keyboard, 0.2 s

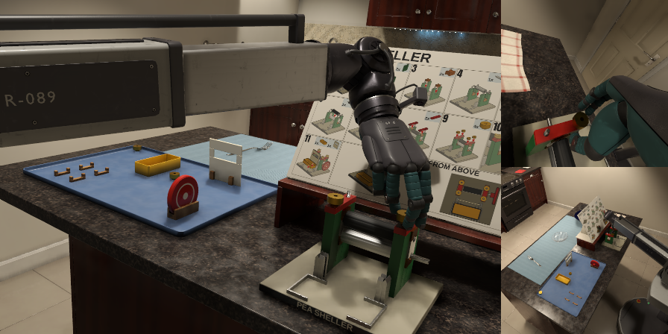R 237 235 609, 14 99 -1, 15 -4 -99, 40, tips 15 20 121, 24 75 123, 7 75 123, -8 30 75, -18 30 68. Base. Camera 381, 2 29 96, 100 -7 0

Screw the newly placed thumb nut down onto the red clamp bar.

> d2 j3 ring -1 1 2 little 0 1 2
